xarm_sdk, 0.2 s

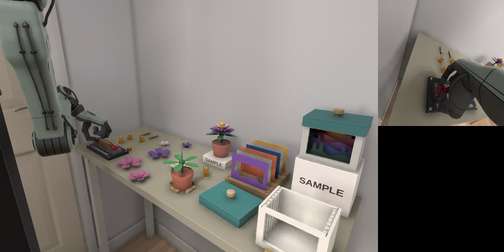R 88 487 32, 0 1 -100, 98 21 0, 8, tips 12 37 128, 27 75 131, 8 53 77, -13 51 68. Base. Camera 347 -583 419, 16 94 -30, 98 -17 -1
arm.set_servo_cartesian([88.3, 486.8, 32.0, 179.9, -0.6, 102.0])
arm.set_gripper_position(61)
arm.move_thumb(11.8, 36.8, 128.1)
arm.move_index(27.1, 75.2, 130.9)
arm.move_middle(8.3, 53.3, 76.6)
arm.move_ring(-13.3, 50.7, 68.2)
base.move(0.0, 0.0, 0.0)

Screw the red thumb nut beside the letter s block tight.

arm.set_servo_cartesian([88.4, 484.0, 30.9, 179.9, -0.1, 97.4])
arm.set_gripper_position(0)
arm.move_thumb(27.2, 56.3, 118.2)
arm.move_index(27.9, 54.2, 118.2)
arm.move_middle(8.3, 54.3, 75.3)
arm.move_ring(-13.3, 52.1, 67.7)
